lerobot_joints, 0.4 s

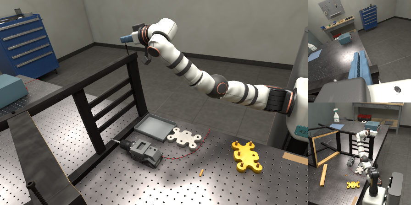R joints 115 43 32 -66 -70 27, 260 -710 390, -14 -96 -23, -99 14 -1, 3. Torso joints 515. Camera 876 -181 627, -68 -47 -56, -51 86 -10
{"j1.pos": 115.1, "j2.pos": 43.0, "j3.pos": 31.7, "j4.pos": -65.6, "j5.pos": -70.1, "j6.pos": 26.9, "grip.pos": 3, "t1.pos": 515.1}

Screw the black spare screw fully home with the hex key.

{"j1.pos": 110.4, "j2.pos": 45.0, "j3.pos": 43.5, "j4.pos": -52.1, "j5.pos": -72.0, "j6.pos": 16.4, "grip.pos": 0, "t1.pos": 515.0}
